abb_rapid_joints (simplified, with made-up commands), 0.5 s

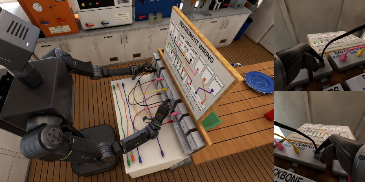R joints 23 8 -20 66 -11 49 36, 615 -53 975, 75 66 4, 0 -6 100, 3, tips 14 28 104, 13 50 105, 6 38 52, -8 36 46, -18 35 43. L joints 25 22 -14 58 -10 62 49, 620 215 974, 75 -66 4, 2 -4 -100, 2, tips 14 -30 104, 13 -52 106, 5 -38 52, -8 -36 47, -18 -35 42. Torso joints 734. Base. Camera 353 -406 1661, 13 56 -82, 97 -24 -1
T_ROB_R: MoveAbsJ [22.8,7.7,-20.2,65.8,-10.6,49.5,36.4], v10, fine, tool0;
T_ROB_R: g_MoveTo 3.1;
T_ROB_R: Set_thumb [13.5,28.5,103.8];
T_ROB_R: Set_index [13.5,50.3,105.5];
T_ROB_R: Set_middle [5.6,38.1,52.5];
T_ROB_R: Set_ring [-8.2,36.4,46.5];
T_ROB_R: Set_little [-18.4,34.8,42.5];
T_ROB_L: MoveAbsJ [24.9,22.1,-13.6,57.9,-9.8,62.0,49.0], v10, fine, tool0;
T_ROB_L: g_MoveTo 2.4;
T_ROB_L: Set_thumb [14.0,-29.8,104.1];
T_ROB_L: Set_index [12.9,-51.6,105.8];
T_ROB_L: Set_middle [5.1,-37.9,52.1];
T_ROB_L: Set_ring [-8.5,-35.8,46.6];
T_ROB_L: Set_little [-18.2,-34.9,42.5];
Set_torso [734.2];
Set_base [0.0,0.0,0.0];

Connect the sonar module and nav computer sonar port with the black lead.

T_ROB_R: MoveAbsJ [27.8,6.3,-20.6,56.5,-10.5,53.2,36.6], v80, fine, tool0;
T_ROB_R: g_MoveTo 0.0;
T_ROB_R: Set_thumb [17.2,58.5,88.1];
T_ROB_R: Set_index [19.8,19.2,87.5];
T_ROB_R: Set_middle [5.5,38.1,52.5];
T_ROB_R: Set_ring [-8.3,36.5,46.2];
T_ROB_R: Set_little [-17.9,34.0,43.2];
T_ROB_L: MoveAbsJ [31.0,20.0,-15.0,47.2,-10.6,66.3,48.5], v100, fine, tool0;
T_ROB_L: g_MoveTo 0.0;
T_ROB_L: Set_thumb [17.3,-61.1,87.6];
T_ROB_L: Set_index [19.9,-18.8,87.5];
T_ROB_L: Set_middle [5.1,-38.0,52.2];
T_ROB_L: Set_ring [-9.0,-35.3,47.1];
T_ROB_L: Set_little [-17.6,-34.1,43.1];
Set_base [-0.2,0.0,0.0];
